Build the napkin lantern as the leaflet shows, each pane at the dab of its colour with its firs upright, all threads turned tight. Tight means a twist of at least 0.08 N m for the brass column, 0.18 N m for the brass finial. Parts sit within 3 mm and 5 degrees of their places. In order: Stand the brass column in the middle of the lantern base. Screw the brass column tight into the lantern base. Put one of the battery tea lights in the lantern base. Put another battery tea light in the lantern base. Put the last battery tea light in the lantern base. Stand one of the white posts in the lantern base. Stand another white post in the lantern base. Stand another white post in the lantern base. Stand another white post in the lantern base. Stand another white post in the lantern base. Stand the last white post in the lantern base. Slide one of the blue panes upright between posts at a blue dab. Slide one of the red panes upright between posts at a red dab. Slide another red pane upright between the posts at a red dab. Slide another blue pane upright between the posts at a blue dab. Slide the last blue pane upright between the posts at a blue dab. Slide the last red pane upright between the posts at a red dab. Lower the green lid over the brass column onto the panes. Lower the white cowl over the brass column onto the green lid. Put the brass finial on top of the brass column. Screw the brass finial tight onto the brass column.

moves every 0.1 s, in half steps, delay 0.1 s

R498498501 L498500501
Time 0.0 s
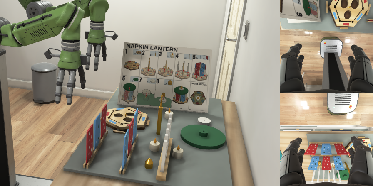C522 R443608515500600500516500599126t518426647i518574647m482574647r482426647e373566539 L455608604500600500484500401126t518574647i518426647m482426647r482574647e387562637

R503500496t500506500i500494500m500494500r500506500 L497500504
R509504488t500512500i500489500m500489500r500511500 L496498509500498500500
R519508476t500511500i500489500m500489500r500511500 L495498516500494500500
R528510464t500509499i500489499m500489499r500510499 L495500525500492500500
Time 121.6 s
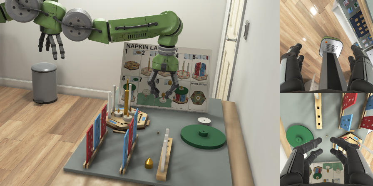C522 R525613530500600501401500514020t518482646i518518646m482519647r482481647e448551524 L399608632500600500565500424126t518574647i518426647m482426647r482574647e330562602

R524516382
R514522394498502498500e520480454 Le502502502
R504528406
R491534428498504498500
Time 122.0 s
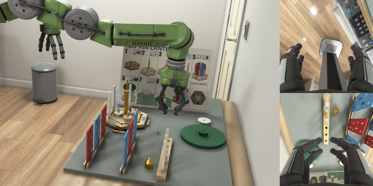C522 R529618506500600500401500514020t518482646i518518646m482519647r482481647e452547513 L399608632500600500565500424126t518574647i518426647m482426647r482574647e330562602

R485538450500506498500
R487534472500506498500
R492524491
R496512501
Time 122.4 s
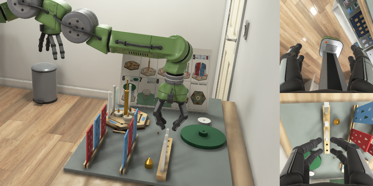C522 R527625499500600501402500518020t518482646i518518646m482519647r482481647e451549510 L399608632500600500565500424126t518574647i518426647m482426647r482574647e330562602

hold
hold
hold
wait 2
R496496503
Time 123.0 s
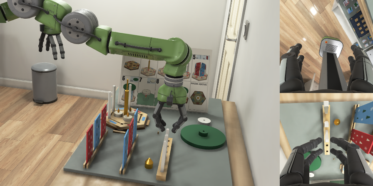C522 R527626499501600500402501518020t518482646i518518646m482519647r482481647e451550510 L399608632500600500565500424126t518574647i518426647m482426647r482574647e330562603

hold
hold
R496498501
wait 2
R496506501t500503501i500496501m500495500r500505500e502516502 Le502510502
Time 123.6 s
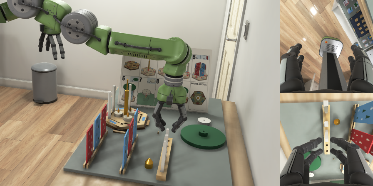C522 R527626499501600500402501518020t518482646i518518646m482519647r482481647e451550510 L399608632500600500565500424126t518574647i518426647m482426647r482574647e330562603

R494512501t500504501r500506500e502516502
R494510501t500504500i500495500m500495500r500506500
R498500500500500500500t500506500i500494500m500495500r500506500
Rt500506500i500494500m500495500r500506500
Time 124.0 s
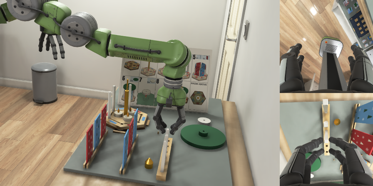C522 R526628499500600500402500518012t518486647i518514647m482514647r482487647e451552510 L399608632500600500565500424126t518574647i518426647m482426647r482574647e330563603

Rt500505500i500494500m500495500r500506500
R496496503t500500499i500499499m500494499r500506499
Rm500494500
Rt500506498i500492497m500495498r500505498
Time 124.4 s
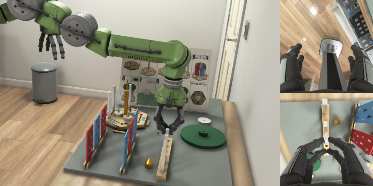C522 R526628499500600500402500518008t518488647i518512647m482508647r482493647e451552510 L399608632500600500565500424126t518574647i518426647m482426647r482574647e330563603

R498496500t500514495i500482493m500487493r500514493
R498484498t500519492i500474487m500478487r500523487
R498468498t500520490i500471485m500477486r500525485
R496450503
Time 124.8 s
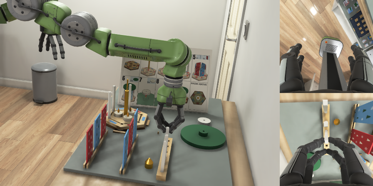C522 R527625499500600500402500518004t518490647i518510647m482505645r482495646e450552510 L399608632500600500565500424126t518574647i518426647m482426647r482574647e330563603

R494440509
R487448529
R481462552498498500500
R474476572
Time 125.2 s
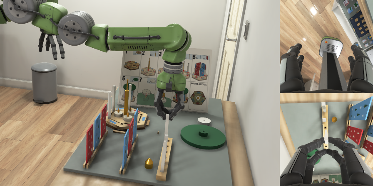C522 R525615505501600500402501517004t518490647i518510647m482505645r482495646e447553513 L399608632500600500565500424126t518574647i518426647m482426647r482574647e330563603

R468486585500498502500
R460496594
R454500598500496502500
R448506597
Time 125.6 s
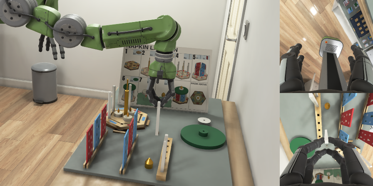C522 R518614522500600500401500516004t518490647i518510647m482505645r482495646e442556520 L399608632500600500565500424126t518574647i518426647m482426647r482574647e330563603

R444508595
R437512590
R432512585502502500500
R430512573
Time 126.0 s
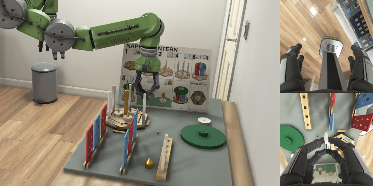C522 R506616542500600499401500515004t518490647i518510647m482505645r482495646e432562527 L399608632500600500565500424126t518574647i518426647m482426647r482574647e330563603

R430512561500502502500
R433512548500504502500
R442510537
R461506521502502500500
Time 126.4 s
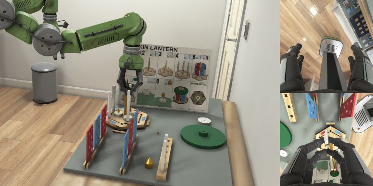C522 R490618556500600499402500518004t518490647i518510647m482505645r482495646e418568531 L399608633500600500565500424126t518574647i518426647m482426647r482574647e330563603

R479504510
R492504503
R496508501500500502500
R498508498
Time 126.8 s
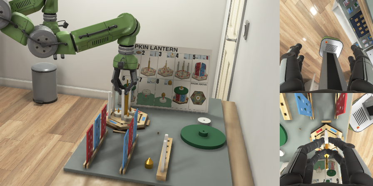C522 R488620557500600500402500518004t518490647i518510647m482505645r482495646e416569531 L399608633500600500565500424126t518574647i518426647m482426647r482574647e330563603

R498506498
hold
R500500498
R500502498
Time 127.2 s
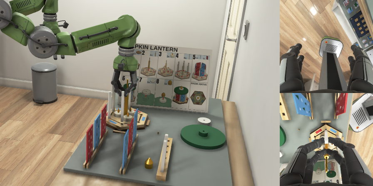C522 R488621557500600500402500518004t518490647i518510647m482505645r482495646e416570531 L399608633500600500565500424126t518574647i518426647m482426647r482574647e330563603

R498502500
hold
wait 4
R500500498
hold
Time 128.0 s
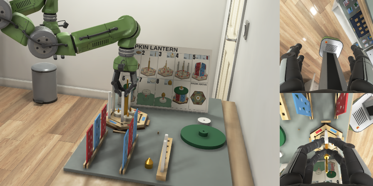C522 R488621557500600500402500518004t518490647i518510647m482505645r482495646e416570531 L399608633500600500565500424126t518574647i518426647m482426647r482574647e330563603

hold
hold
R496500499
R496506499500498500500
R496510499
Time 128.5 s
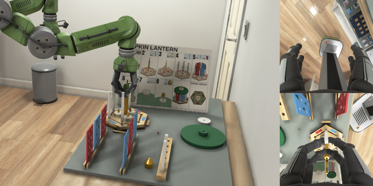C522 R488622557500600500402500518004t518490647i518510647m482505645r482495646e416570531 L399608633500600500565500424126t518574647i518426647m482426647r482574647e330563603

R498510498
R498508498
R498510500
R498510500
